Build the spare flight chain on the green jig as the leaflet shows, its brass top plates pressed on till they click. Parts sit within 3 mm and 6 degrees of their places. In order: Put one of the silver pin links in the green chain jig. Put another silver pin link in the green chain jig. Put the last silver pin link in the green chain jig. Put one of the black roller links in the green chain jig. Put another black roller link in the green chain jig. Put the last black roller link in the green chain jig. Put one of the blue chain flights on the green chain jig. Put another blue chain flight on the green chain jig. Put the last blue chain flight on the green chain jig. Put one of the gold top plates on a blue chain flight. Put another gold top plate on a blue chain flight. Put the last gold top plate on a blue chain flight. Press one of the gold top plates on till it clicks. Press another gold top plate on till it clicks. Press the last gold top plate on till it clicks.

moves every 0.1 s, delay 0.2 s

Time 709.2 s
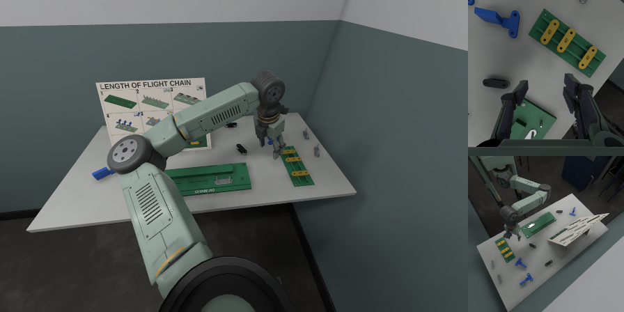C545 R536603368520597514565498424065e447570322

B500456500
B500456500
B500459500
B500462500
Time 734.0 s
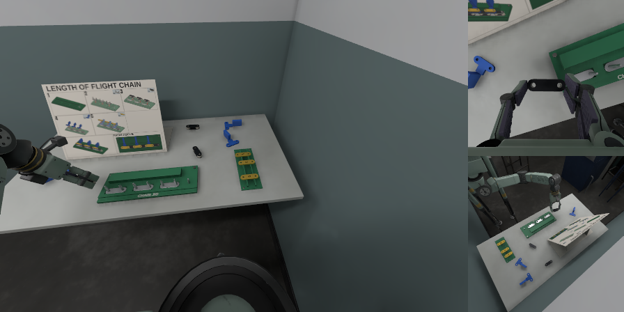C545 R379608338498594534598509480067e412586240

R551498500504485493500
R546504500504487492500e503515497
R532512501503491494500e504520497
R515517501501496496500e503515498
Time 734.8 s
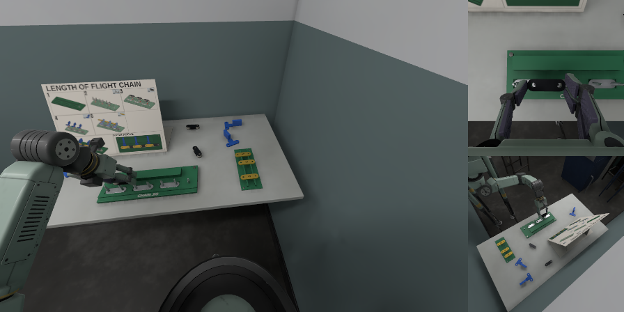C545 R409610338495592539599500512067e414594233

R500500500500499500500
hold
hold
R500504500
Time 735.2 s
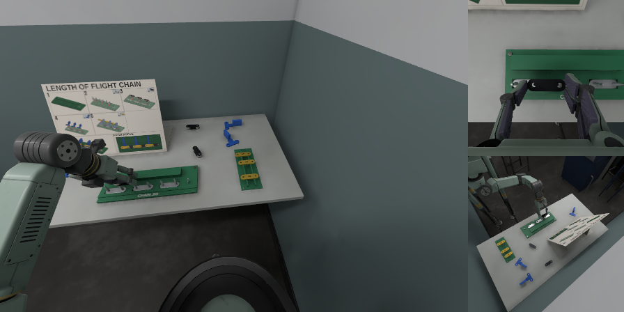C545 R409611338495592539599500512067e414594233

R500508500
R500511500
R500510500
R500506500
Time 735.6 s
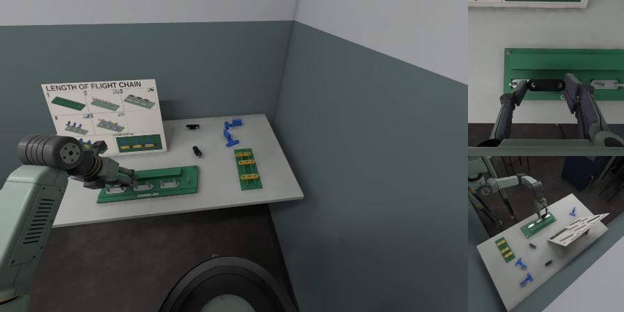C545 R409613338495592539599500512067e414595233

hold
hold
R500504499
R500509499
R500512500
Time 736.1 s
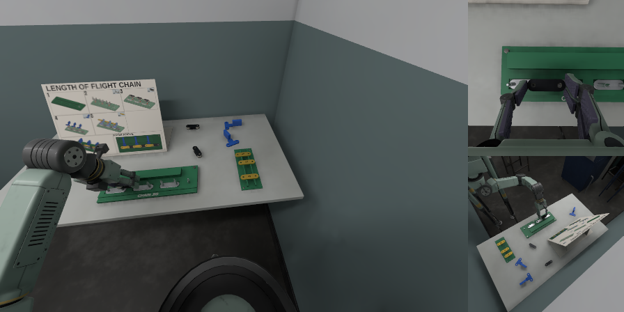C545 R409615338495592539599500512067e415597232

R500511500500500500511
R500507500
hold
hold
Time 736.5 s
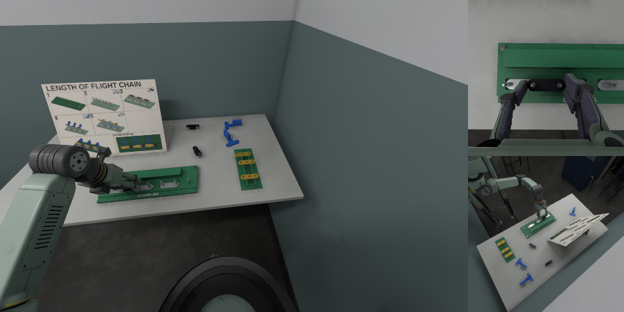C545 R409619338495592539599500512067e416599232

hold
hold
hold
hold
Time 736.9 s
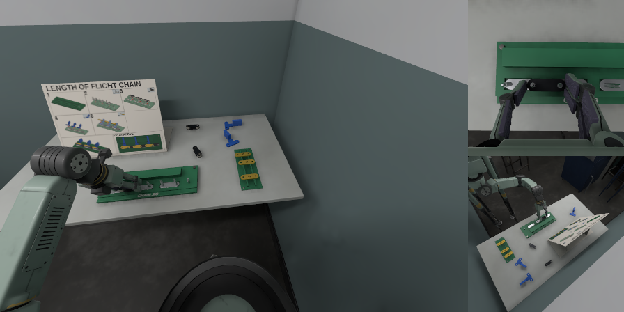C545 R409620338495592539599500512071e416600231

hold
hold
R500491500
R501481502
R506472510
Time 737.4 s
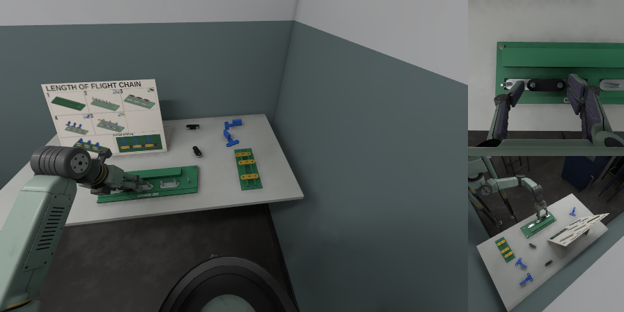C545 R409620338495592539599500512078e416600231

R513471519500500501500
R522478531500500502500
R528487539500500503500
R530495543
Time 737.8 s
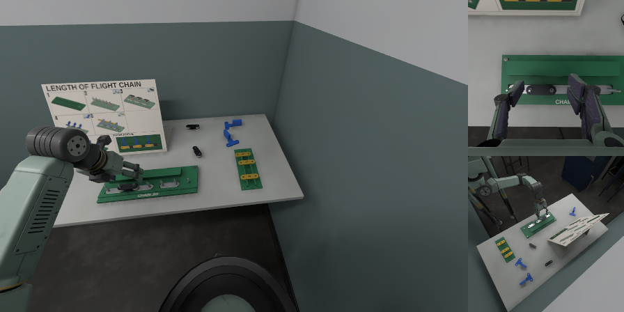C545 R413609343494592539599501512078e413593236

R532498545501500502500
R531499544501499503500
R532499545501499503500e505490550
R532499546501500503500e508491551
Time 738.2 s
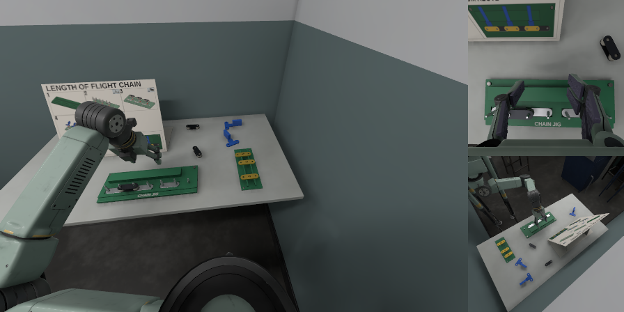C545 R425607361491592539599504513078e411587254

R532500546
R530500546501500502500
R528500546
R527503549501501501500
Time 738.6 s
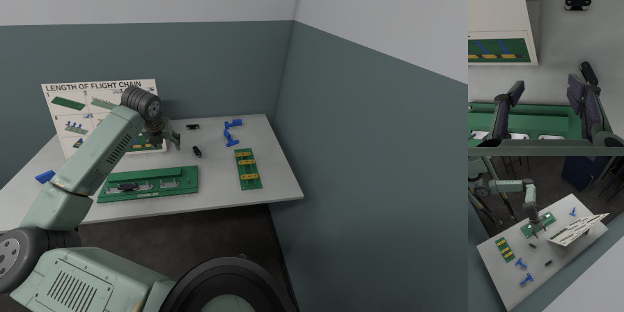C545 R438606380488591539599507513078e414582274

R521505549502502499500
R514507551502503498500
R507508553502502497503
R503509554503502497500
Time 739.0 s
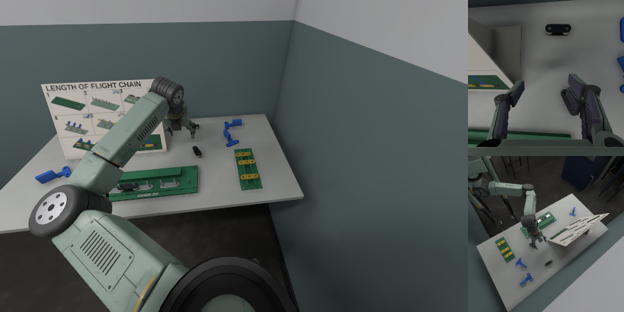C545 R448608400489591540599507512078e422579293

R500510554503502497500
R499511552502502497500
R498512547502501497500
R498513535
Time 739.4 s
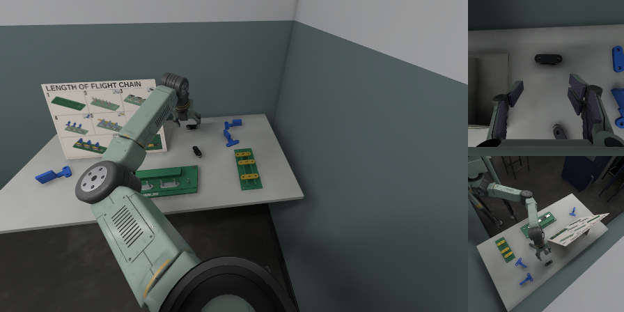C545 R450611422494591542600503509081e433578309

R498513522
R498509511
hold
R498501499501500500500
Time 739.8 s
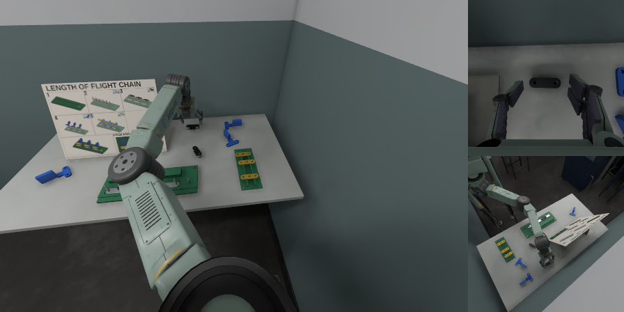C545 R450616434496590543600500508081e444578320

R499500499
R500501500
R500506500500501500500
R499512500500502500500
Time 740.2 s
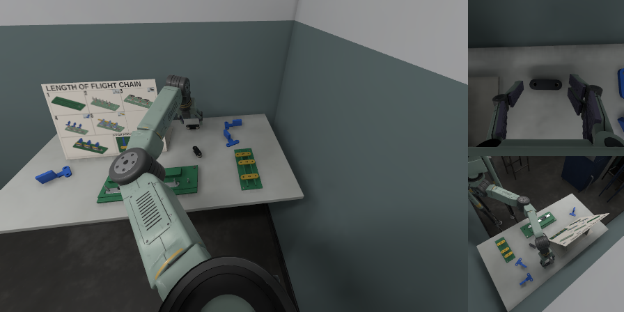C545 R450617435496590544600500508081e444578320

R499515500
R500514500500500500460
R500509500500500500460
R499504500500500500460
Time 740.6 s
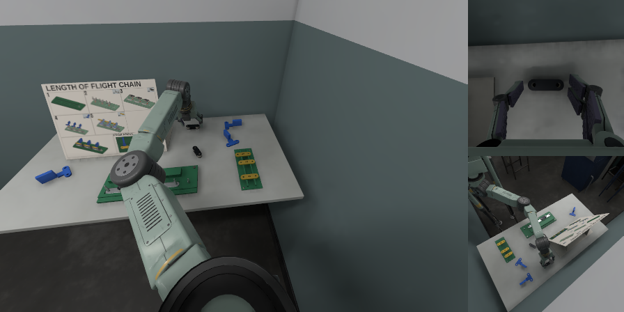C545 R450621435497590544600500507081e444580319

R498500500500500500460
R499500500500500500460
R500500500500500500490
R500500500500500500490
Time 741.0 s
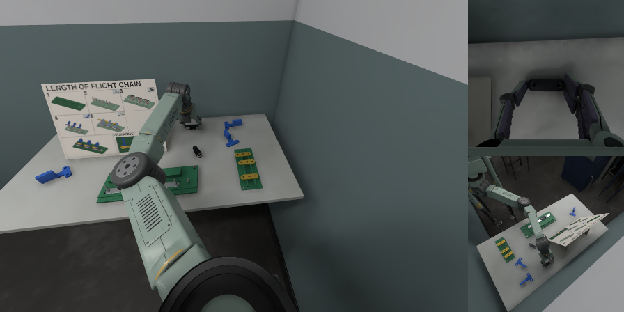C545 R449623435497590544600500507067e444582319

R500500500500500500490
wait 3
R500492496
R500483490
R499478475500500501500e480498483
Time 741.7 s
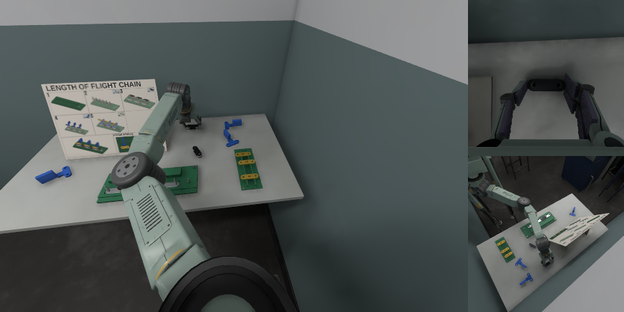C545 R449623435497590544600500507067e444582319

R498480461499499502500
R498485449498499503500
R498490445498499502500
R497492443498499502500
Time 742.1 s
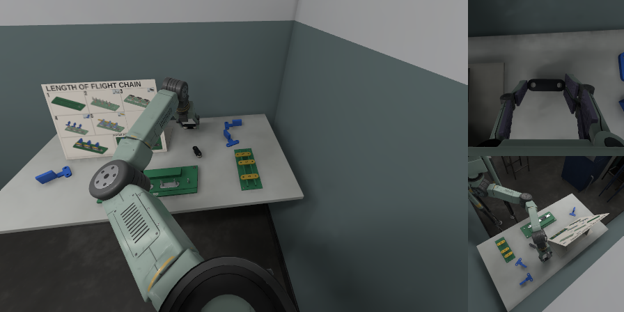C545 R449615423494590544600503508067e436581312

R496493444498499502500
R495493442497499502500
R494493443497499502500
R491492442
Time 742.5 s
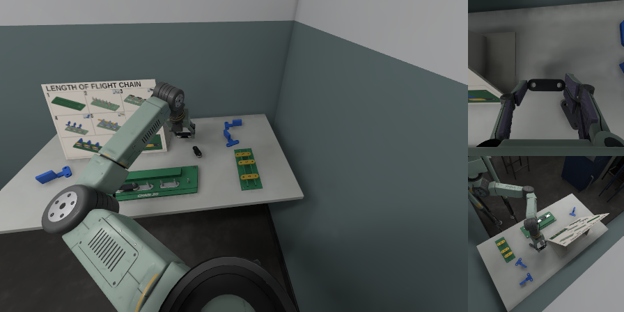C545 R447612400490590543599507509067e423582295

R489493444498499500500e484506456
R485494444e486507453
R483494445499498499500e489507452
R482494445500498498500e492509449
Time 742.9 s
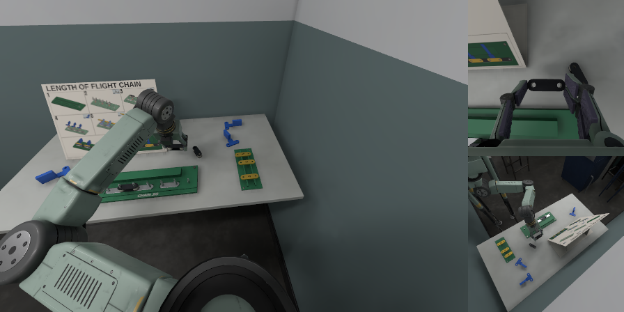C545 R444609377488591541599508510067e415583277

R483496446500499497500
R484499447501500495500
R485502450502500495500
R489507463502500496500
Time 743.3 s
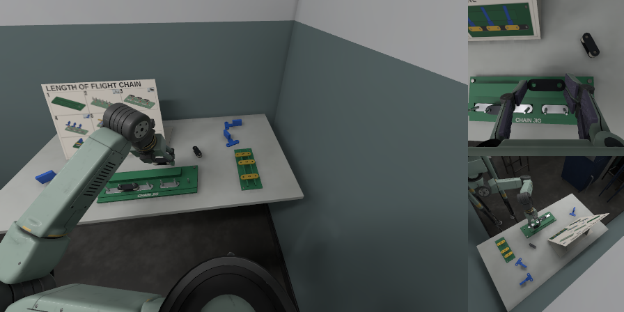C545 R437606355490591541599506512067e412587256

R493511476501500497500
R496511489
R498507497
hold
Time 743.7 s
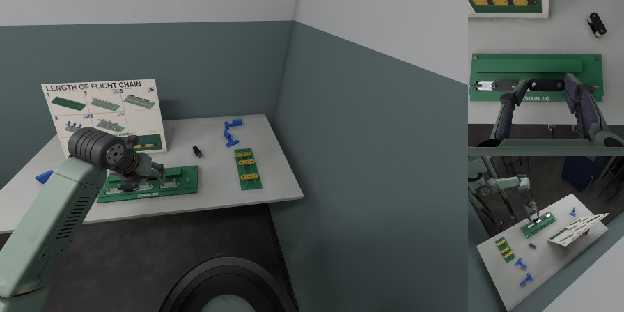C545 R432610341495590544599500512067e414595237

hold
hold
R500504500
R500508500
R501510500
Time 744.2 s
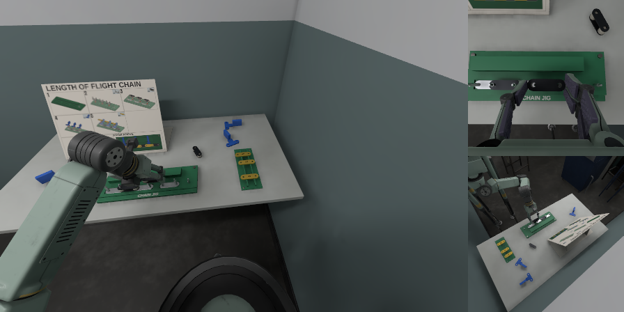C545 R432611341495590543599500512067e414596236

R501509500
R500506500500499500500
hold
hold
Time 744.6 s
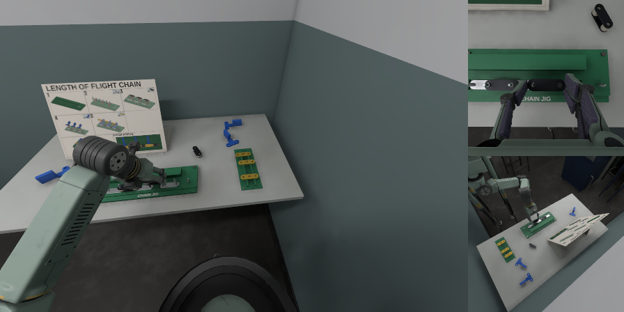C545 R432614341495590543599500512067e415599235

hold
R500504500
R500509500
R500512500
R500511499500500500511
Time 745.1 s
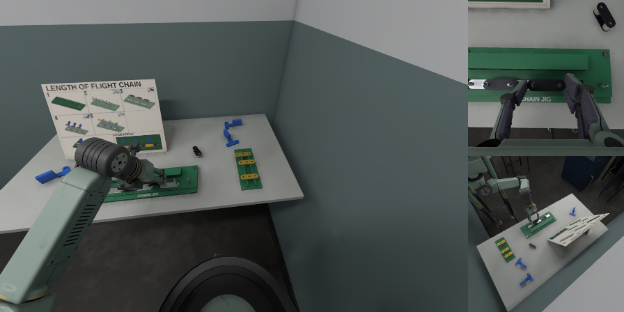C545 R432615341494590543599500513067e415599235

R500507499
hold
hold
hold
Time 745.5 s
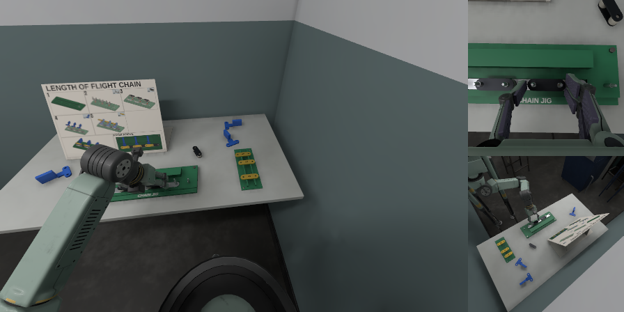C545 R432620341494590543599500513073e416602234

hold
R500490500
R501479502500501500500
R505471509499506502500
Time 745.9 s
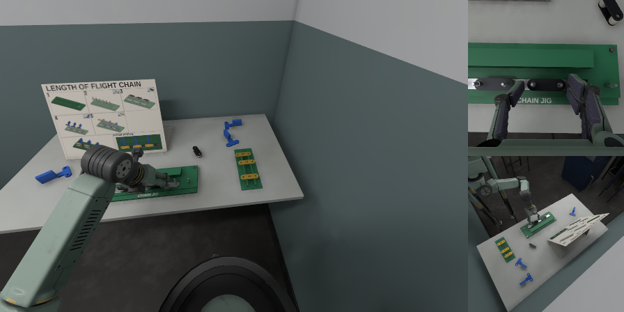C545 R432620341494590543599500513078e416602234

R510470517497511503500
R515480525496515504500
R516492528495518505500
R517500529496519505500e498488537
